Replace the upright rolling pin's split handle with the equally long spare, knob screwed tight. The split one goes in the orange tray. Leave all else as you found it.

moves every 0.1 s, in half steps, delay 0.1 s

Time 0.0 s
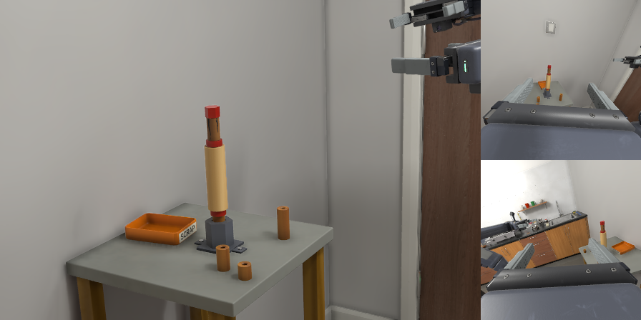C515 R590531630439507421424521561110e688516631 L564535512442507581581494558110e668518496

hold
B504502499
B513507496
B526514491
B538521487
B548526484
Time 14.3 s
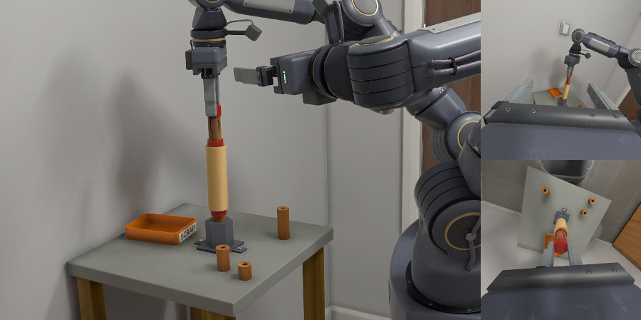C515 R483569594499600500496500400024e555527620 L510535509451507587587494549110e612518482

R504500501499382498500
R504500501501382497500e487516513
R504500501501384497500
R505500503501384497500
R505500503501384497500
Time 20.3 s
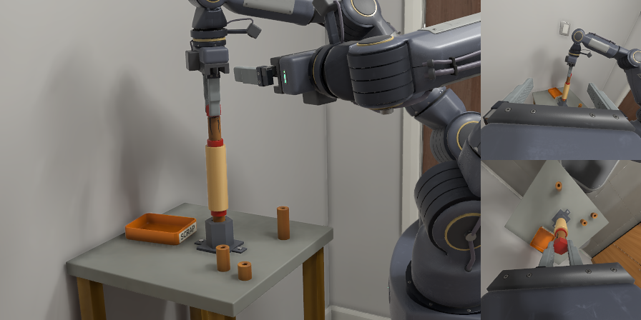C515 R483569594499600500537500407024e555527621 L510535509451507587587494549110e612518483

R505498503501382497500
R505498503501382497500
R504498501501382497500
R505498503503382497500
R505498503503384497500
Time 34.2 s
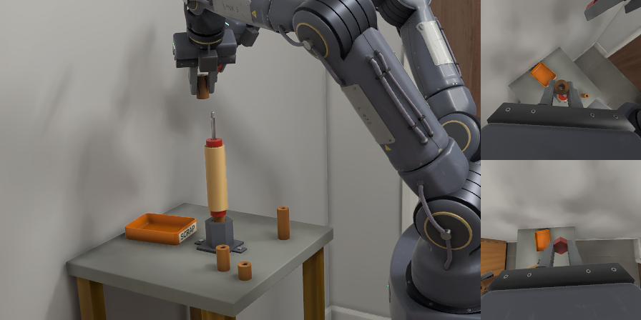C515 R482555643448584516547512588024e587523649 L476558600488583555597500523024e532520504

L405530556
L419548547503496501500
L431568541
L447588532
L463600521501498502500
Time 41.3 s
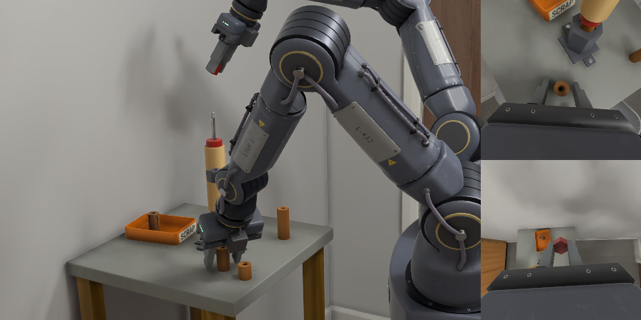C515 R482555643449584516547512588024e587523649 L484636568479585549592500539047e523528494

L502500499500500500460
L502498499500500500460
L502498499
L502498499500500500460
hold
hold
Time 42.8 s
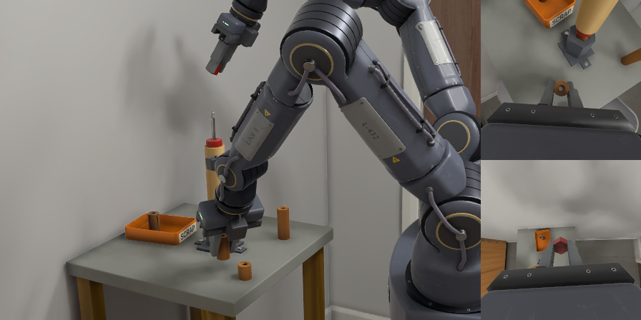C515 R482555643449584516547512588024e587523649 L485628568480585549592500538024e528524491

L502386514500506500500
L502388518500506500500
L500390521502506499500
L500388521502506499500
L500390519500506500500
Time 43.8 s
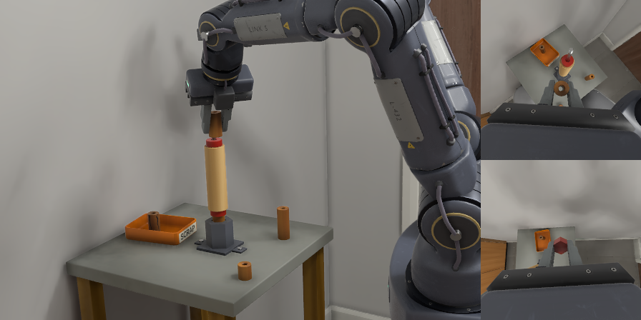C515 R482555643449584516547512588024e587523649 L484570577486585551596500528024e545515489

L494442573501508502500
L495480575
L497508562502504499500
L499524536502502499500
L501526515
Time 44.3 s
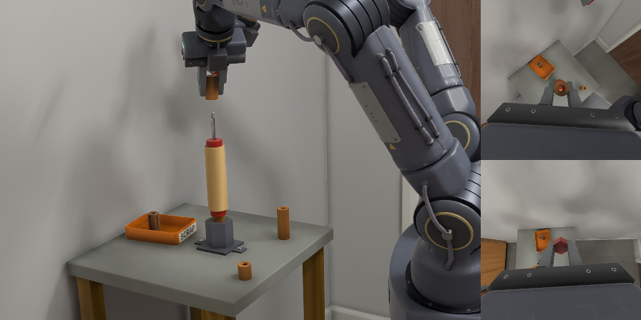C515 R482555643449584516547512588024e587523649 L483559594488585551597500523024e535518500

L501518502
L501508497
L501500497
hold
hold
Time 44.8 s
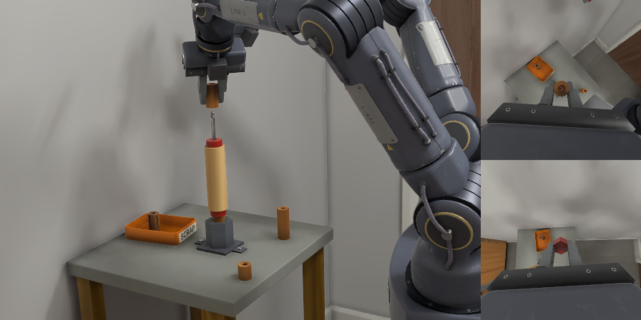C515 R482555643449584516547512588024e587523649 L482563596489585552597500522024e534519501

hold
L502506499
L502514499
L502520499
L501522497
L501530497
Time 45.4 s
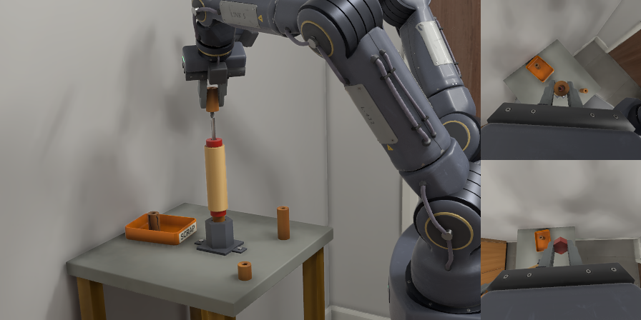C515 R482555643449584516547512588024e587523649 L482565596489585552597500522024e534519501

L502536499
L502540499
L502540499
L501534497
L501526497
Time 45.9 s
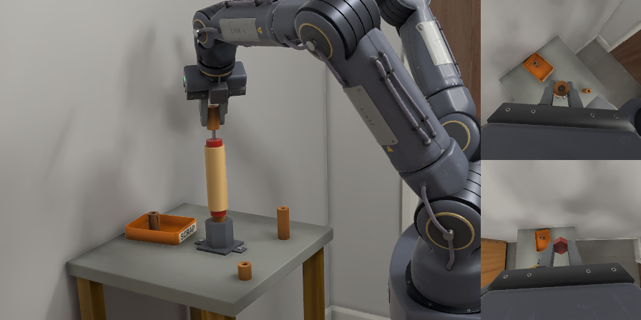C515 R482555643449584516547512588024e587523649 L482575596489585552597499522024e533520500

L501516497
L502510499500500500523
hold
hold
hold
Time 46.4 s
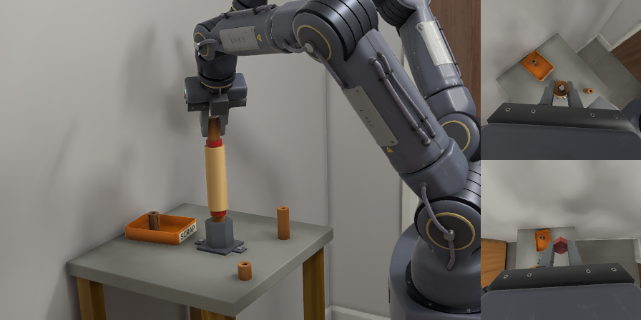C515 R482555643449584516547512588024e587523649 L482579596489585552597500522024e532520500

hold
hold
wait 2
R502500480498498494500 L505486484
R503502457498492488500 L510472465500500500540
R504504429497486478500 L516458444501500502540e532486456
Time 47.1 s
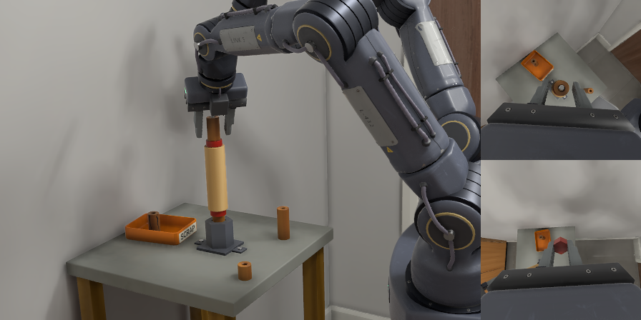C515 R482555642449584516547512588024e586523649 L482579596489585552598499522047e533520499

R505506410497482472500 L523454429501502502540
R503506398496480468500 L530458412504504501540
R503506398497480465500 L538468404506506500540
R505506398497480465500 L543474398509508501540
R506506401496480468500e414528442 L543478400509508501540
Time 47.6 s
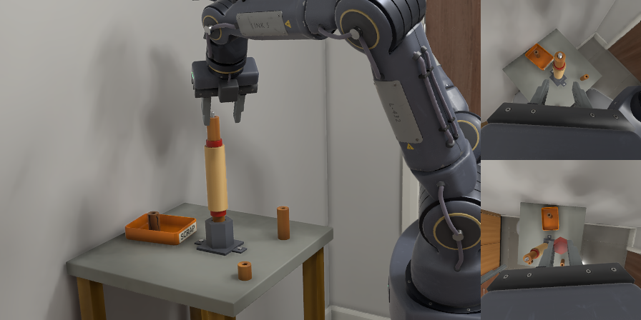C515 R482557620471595507535504594024e569526642 L489569576489583554598500520052e547515485

R505506406496482468500 L542480409506508500540
R506510414496482470500 L537482421506506500529
R504518434496486476500 L525488441504504501500
R504526459498492486500 L517492463503504501500
R502530480498496494500 L510496484
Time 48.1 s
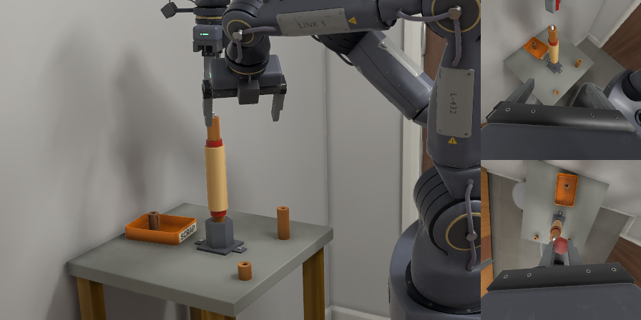C515 R483560597497600501519500598024e550533625 L498564554491579560599500515110e571511480

R503530491
R504520499
hold
hold
hold
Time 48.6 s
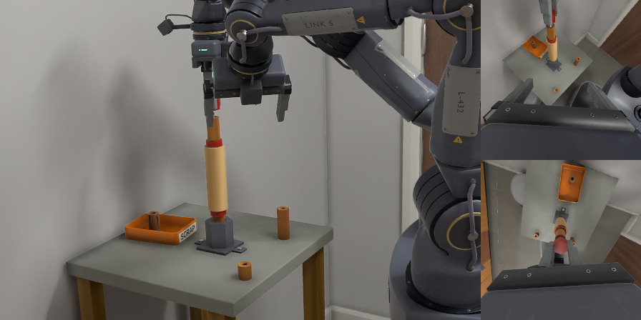C515 R483566594500600500518500598024e549535626 L499564552492579561599500513110e573511480

hold
hold
hold
R503498501
L503500501
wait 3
R502506499
R502514499
R500518500
R503514501500508500500
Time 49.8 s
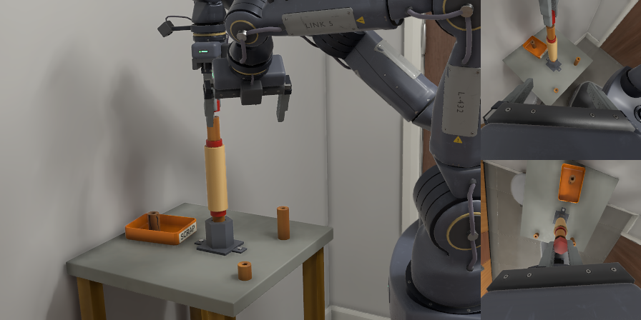C515 R483567594500600500518500598024e549535627 L499564552492579561599500513110e573511480

R503508501500546500500
R503504501500586500500
R502504499499610498500e502496493
R502504499499614498500
R503504501499616498500
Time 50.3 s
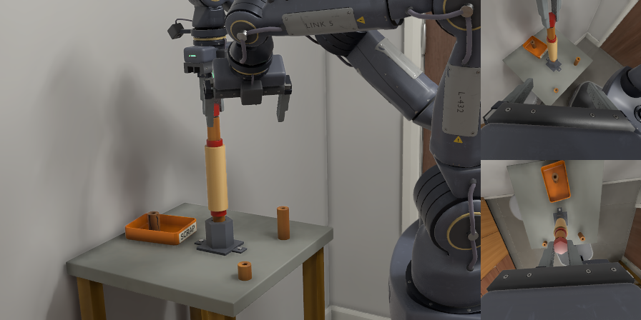C515 R483569594499600500555500584024e550534627 L499564552492579561599500513110e573511480

R503504501500616500500
R503504501500614500500
R503504501499614498500
R503504501499616498500e502496493
R504504501501618497500
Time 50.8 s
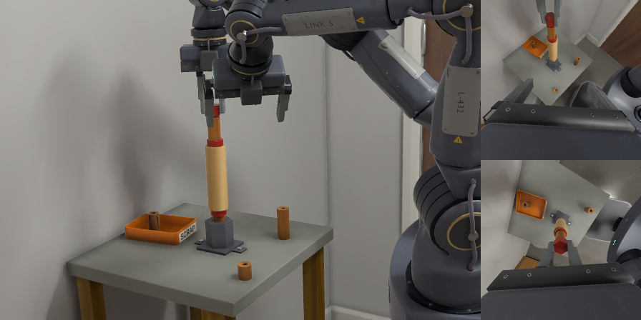C515 R483569594499600500599501488024e553530624 L499564552492579561599500513110e573511480

R504504501501616497500
R504504501499616498500
R504504501499616498500
R504504501499616498500
R504504499499616498500
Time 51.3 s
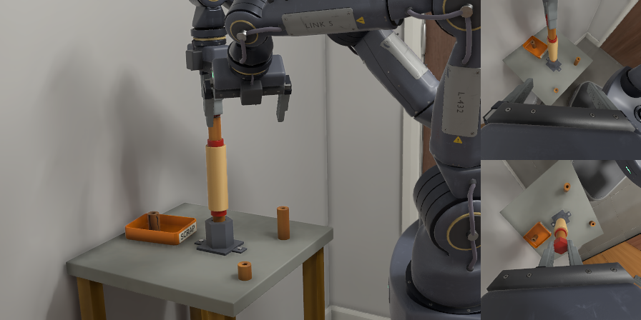C515 R483569594499600500550500413024e555528622 L499564552492579561599500513110e573511480

R504504499499616498500e501496489
R504504501499614498500
R504504501499614498500
R504504499499616498500
R504504499499614498500
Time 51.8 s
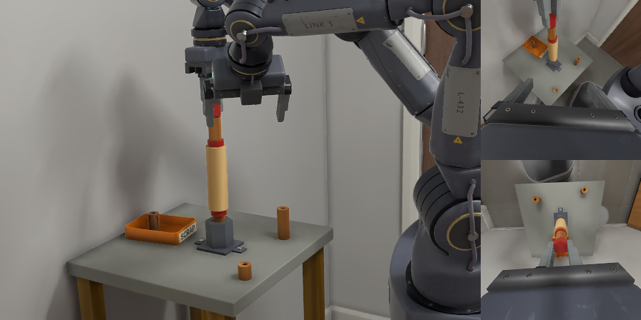C515 R483569594499600500452499412024e556526619 L499564552492579561599500513110e573511480

R502504499499616498500
R503504501499618498500
R504504501499616498500e501496491
R504504499499614498500
R504504499499616498500
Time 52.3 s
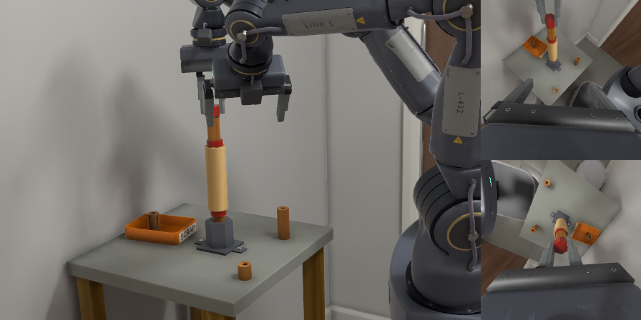C515 R483569594499600500400499505024e558524615 L499564552492579561599500513110e573511480

R504504499499616498500
R504504499499616498500
R504504501499610498511
R504504499500568500500
R504504499500526500500
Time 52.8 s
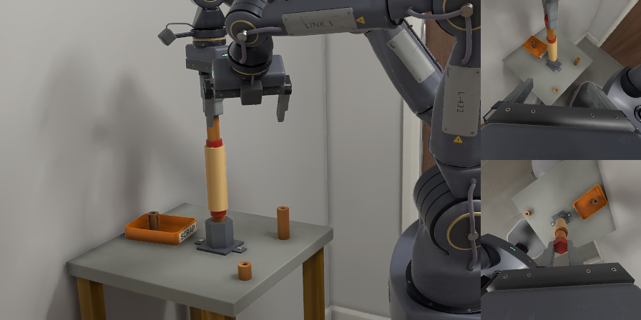C515 R483569594499600500451500587024e559522611 L499564552492579561599500513110e573511480

hold
R503498501
hold
hold
R502496499500456500500
R502496499500412500500
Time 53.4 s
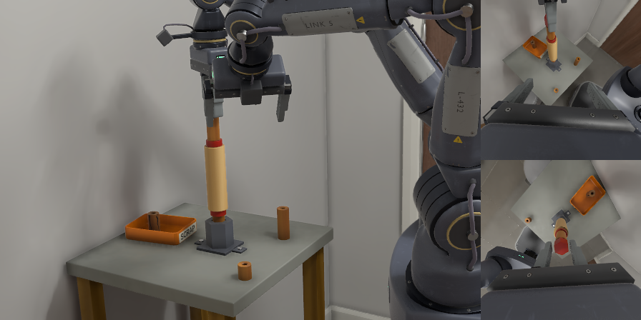C515 R483570594500600500462500592035e559522610 L499564552492579561599500513110e573511480

R503496501500390500500
R503498501500388500500e490510522
R503498501500388500500
R503500501500386500500
R503498501500388500500
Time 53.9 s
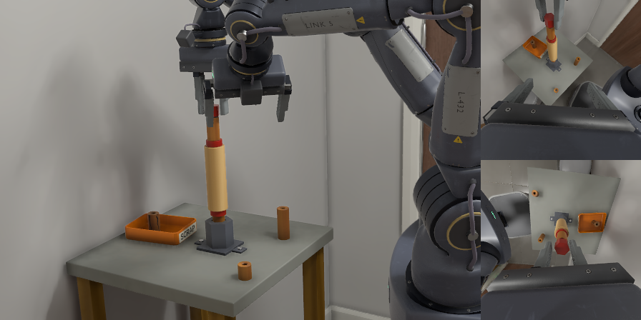C515 R483569594500600500404500527035e558524614 L499564552492579561599500513110e573511480

R503498501500388500500
R502498499500386500500
R503500501500386500500
R504500499500390500500
R503500501500386500500
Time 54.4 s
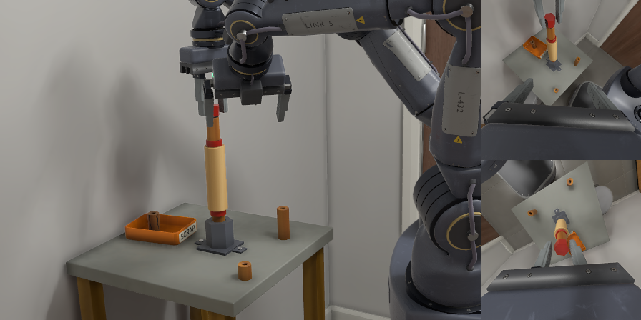C515 R483569594500600500425500433035e556525618 L499564552492579561599500513110e573511480

R502498499500388500500
R502498499500386500500e486514515
R503498501500388500500
R503500501500386500500
R503498501500388500500
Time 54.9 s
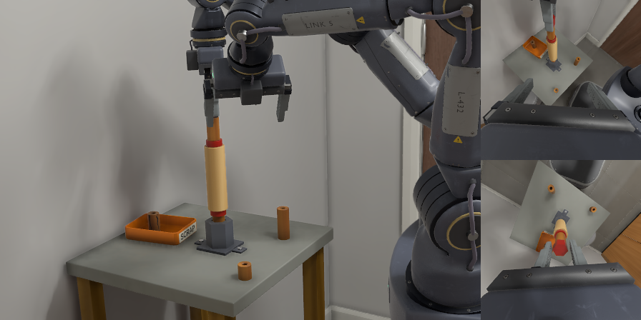C515 R483569594500600500517500401035e554528621 L499564552492579561599500513110e573511480

R504498499500388500500
R503500501500386500500
R502500499500388500500
R502500499500390500500e489514512
R503498501500388500500
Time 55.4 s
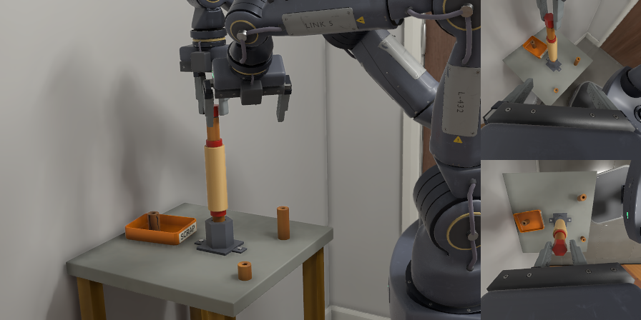C515 R483569594500600500593500462035e553530624 L499564552492579561599500513110e573511480

R503498501500388500500
R502498499500388500500
R502500499500390500500
R503500501498394501500
R503498501498432501500
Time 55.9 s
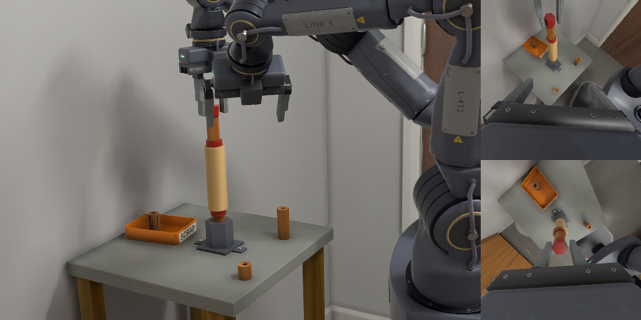C515 R483569594501600500582499558035e551533626 L499564552492579561599500513110e573511480

hold
R502498499501496502500
R502498499501500502465
R503498501
hold
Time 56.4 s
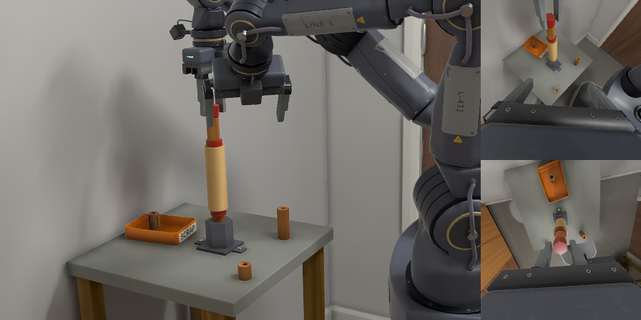C515 R483569594500600500561500579035e550533627 L499564552492579561599500513110e573511480

hold
hold
hold
R502500499500508500500e494506500
R502500499500546500500e497504499
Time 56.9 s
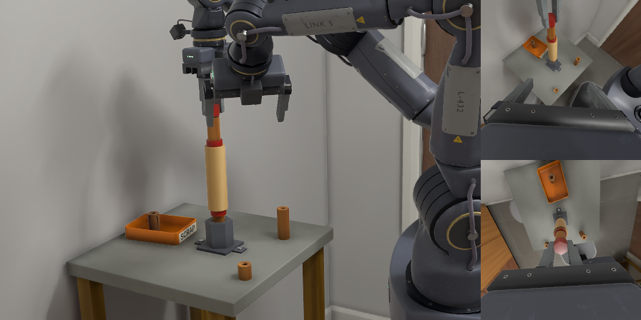C515 R483569594500600500561500579025e551533627 L499564552492579561599500513110e573511480

R503500501500588500500
R503500501500612500500
R503500501500616500500
R503500501500618500500
R504500501502618499500
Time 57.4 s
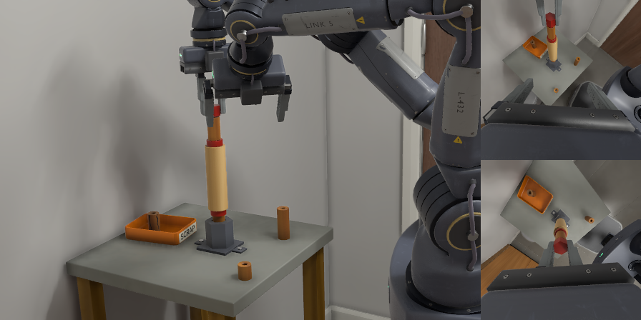C515 R483569594500600500598500519024e552532626 L499564552492579561599500513110e573511480

R503500501501618497500
R503500501501616497500e501496491
R504500501501620497500
R504500501501618497500
R504500501501618497500
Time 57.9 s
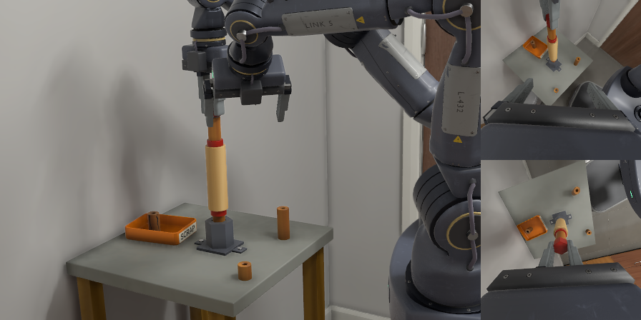C515 R483569594499600500565500424024e554529623 L499564552492579561599500513110e573511480

R504500501501618497500
R504500501499616498500
R504500501499616498500
R504500501499618498500e500498487
R504500499499618498500
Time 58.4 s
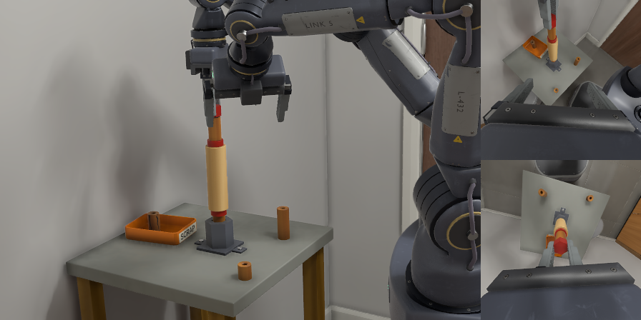C515 R483569594499600500477499403024e556526620 L499564552492579561599500513110e573511480

R504500501499616498500
R504500501499610498511
R504500501499570498500
R504500499499526498500
hold
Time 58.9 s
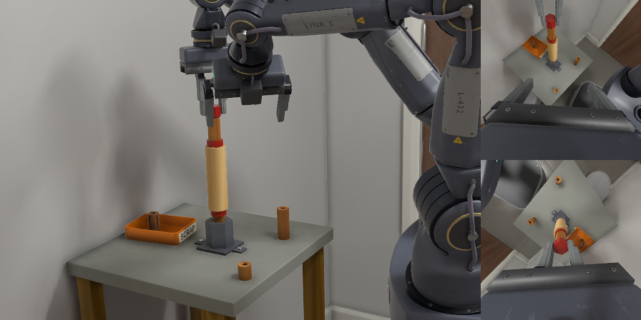C515 R483569594499600500405499470034e557524616 L499564552492579561599500513110e573511480

hold
R503498501
hold
hold
R503498501500454500500
R503498501500408500500
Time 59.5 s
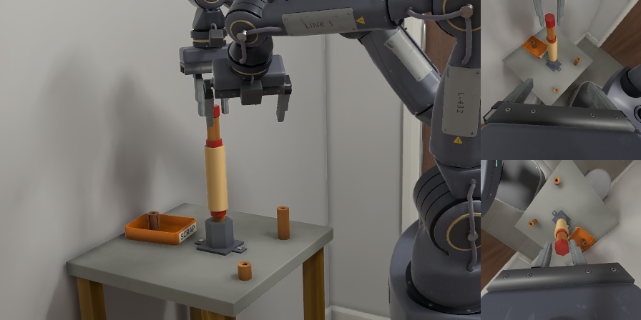C515 R483569594500600500404500472035e557525616 L499564552492579561599500513110e573511480

R503498501500384500500
R502500499500382500500e489512518
R502500499500384500500
R503500501500382500500
R503498501500382500500
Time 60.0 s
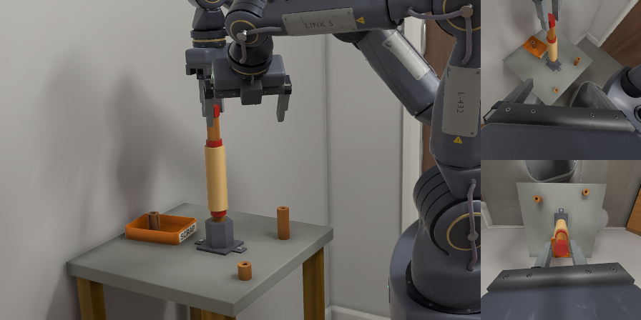C515 R483569594500600500466500406035e555527620 L499564552492579561599500513110e573511480

R503498501500384500500
R503498501500382500500
R502498499500382500500
R502498499500382500500e487514513
R503500501500382500500
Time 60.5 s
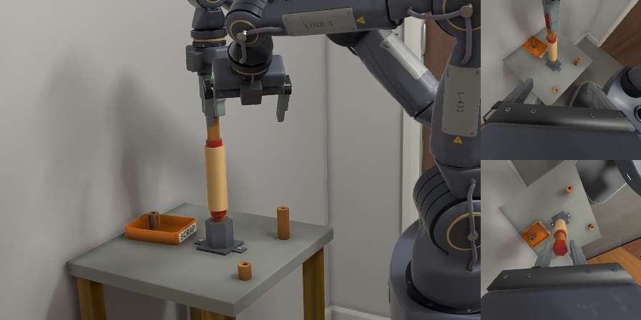C515 R483569594500600500564500423035e554529622 L499564552492579561599500513110e573511480

R503500501500382500500
R502498499500382500500
R502498499500384500500
R503500501500382500500
R503500501500384500500e490516514
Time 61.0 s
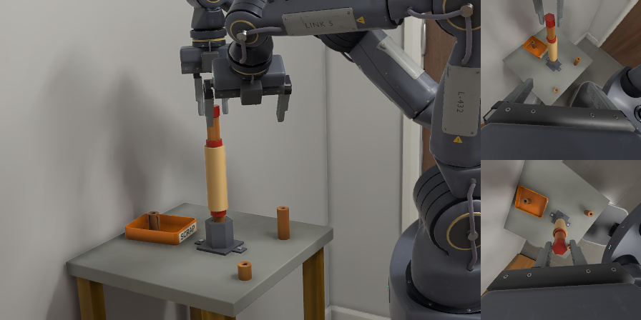C515 R483569594500600500598500518035e551532625 L499564552492579561599500513110e573511480

R502498499500382500500
R502498499498382501500
R503498501498392501500
R503500501500430500500
R502500499500472500500
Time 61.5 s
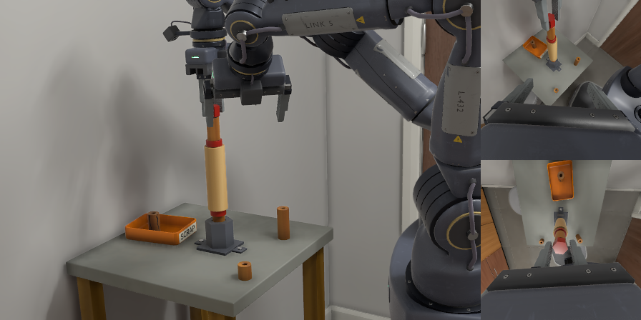C515 R483569594500600500543500590035e549535628 L499564552492579561599500513110e573511480

hold
R503498501501500502465
hold
hold
hold
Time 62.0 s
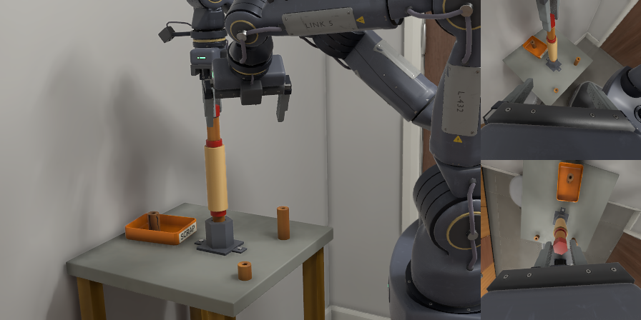C515 R483569594500600500523500597035e549535628 L499564552492579561599500513110e573511480

hold
hold
hold
hold
R502498499500548500500
R502498499500594500500
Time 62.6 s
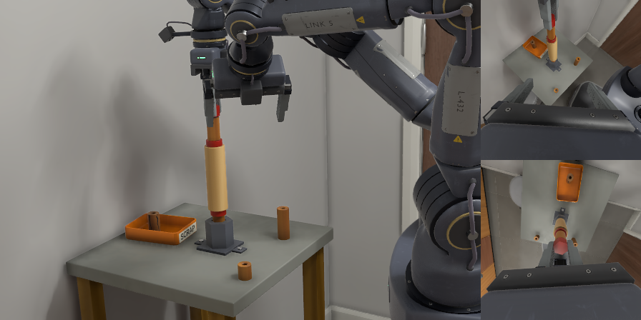C515 R483569594500600500526500597025e549535628 L499564552492579561599500513110e573511480

R502498499500614500500e504494492
R503498501500616500500
R503498501500618500500
R504498501500620500500
R504498501500618500500
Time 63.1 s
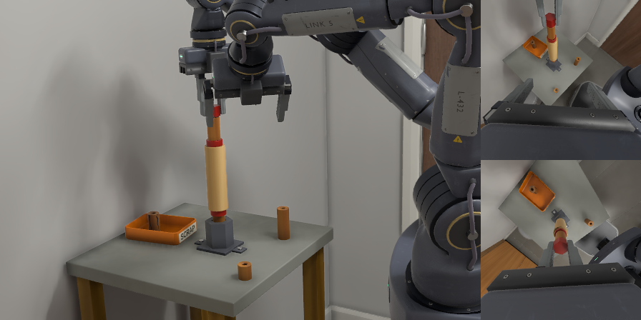C515 R483569594500600500596500529025e551532626 L499564552492579561599500513110e573511480

R503498501502618499500
R503498501502616499500e501496489
R503498501502618499500
R505498503500618500500
R504500501501618497500
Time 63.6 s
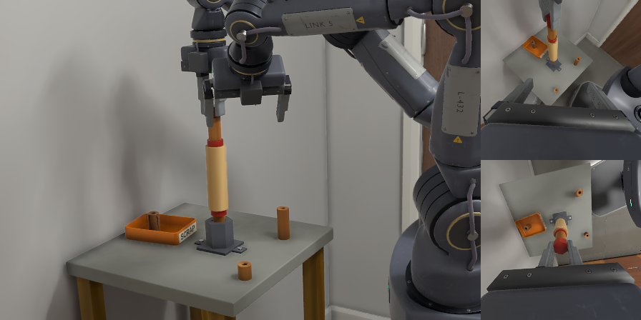C515 R483569594500600500572500431025e553530624 L499564552492579561599500513110e573511480

R504500501501616497500
R504500501501616497500
R504500501499616498500
R504500501501616497500
R504500501501616497500
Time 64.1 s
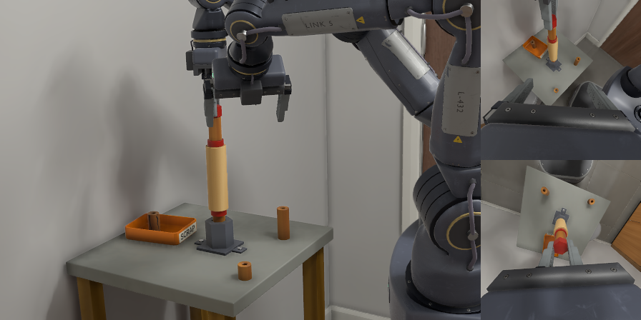C515 R483570594499600499476499403025e556526621 L499564552492579561599500513110e573511480

R504500501499616498500e498498488
R504500501499620498500
R504500501499618498500
R504500499499616498500
R504500499499618496500
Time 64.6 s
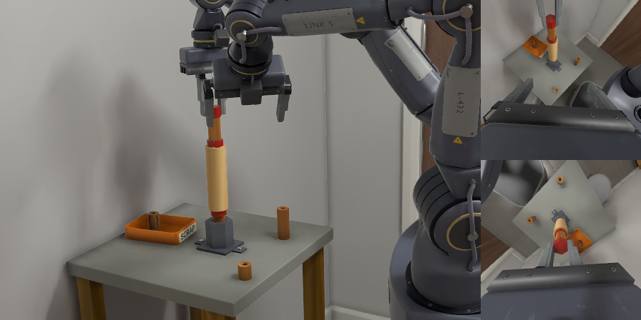C515 R483570594499600500408499462025e557525617 L499564552492579561599500513110e573511480

R504500499499620496500
R504500499499612498511
R504498501499572498500
hold
R503500501497504499500
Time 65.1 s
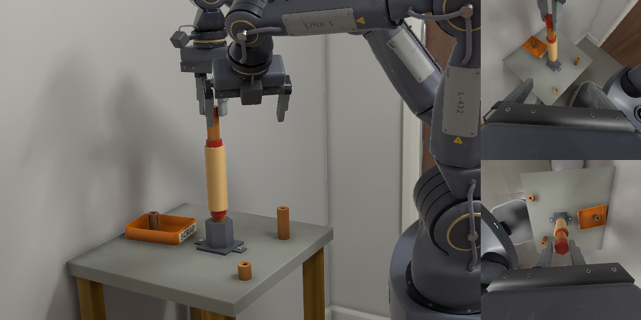C515 R483570594500600501415499552036e559523613 L499564552492579561599500513110e573511480

hold
hold
R503498501500500500500
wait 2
R502498499500456500500e494504513
R502498499500410500500
